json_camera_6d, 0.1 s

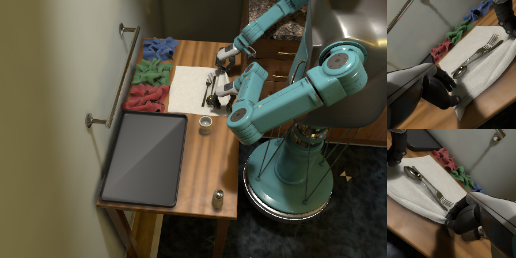R 142 -262 1520, 6 59 80, -99 -4 10, 0, tips 15 42 122, 20 55 124, 4 53 123. L 124 -100 1403, 1 60 80, 100 6 -6, 21, tips 15 -29 124, 21 -65 125, 4 -65 125. Base. Camera 1107, 0 -59 -81
{"right": {"position": [0.142, -0.262, 1.520], "rotation": [-0.095, 0.805, -0.585, -0.994, -0.043, 0.102], "gripper": 0.000, "thumb": [0.015, 0.042, 0.122], "index": [0.020, 0.055, 0.124], "middle": [0.004, 0.053, 0.123]}, "left": {"position": [0.124, -0.100, 1.403], "rotation": [0.088, -0.800, 0.593, 0.996, 0.063, -0.064], "gripper": 0.021, "thumb": [0.015, -0.029, 0.124], "index": [0.021, -0.065, 0.125], "middle": [0.004, -0.065, 0.125]}, "base": [0.000, 0.000, 0.000]}

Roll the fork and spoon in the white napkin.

{"right": {"position": [0.142, -0.262, 1.520], "rotation": [-0.095, 0.805, -0.585, -0.994, -0.043, 0.102], "gripper": 0.000, "thumb": [0.017, 0.056, 0.116], "index": [0.020, 0.044, 0.120], "middle": [0.004, 0.051, 0.122]}, "left": {"position": [0.126, -0.099, 1.405], "rotation": [0.089, -0.800, 0.594, 0.996, 0.071, -0.053], "gripper": 0.030, "thumb": [0.015, -0.023, 0.124], "index": [0.021, -0.070, 0.125], "middle": [0.004, -0.071, 0.125]}, "base": [0.000, 0.000, 0.000]}
